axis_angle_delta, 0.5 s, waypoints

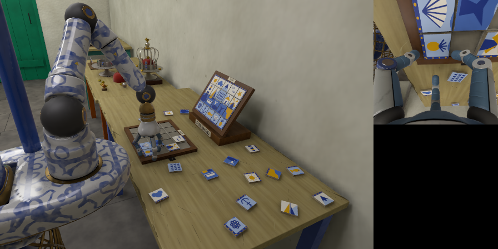R 345 143 38, 1 -15 -99, 85 -52 9, 72, tips 0 -45 147, 38 22 146, -37 21 146. Base. Camera 91 -673 626, 40 79 -47, 90 -43 4

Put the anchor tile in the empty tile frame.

position: 1.5 -2.6 1.6; rotation: -0.01 -0.04 1.00 1.0; gripper: 7.2; thumb: 0.0 0.0 0.0; index: 0.0 0.0 0.0; middle: -0.1 0.1 0.0
base: 0.0 0.0 0.0
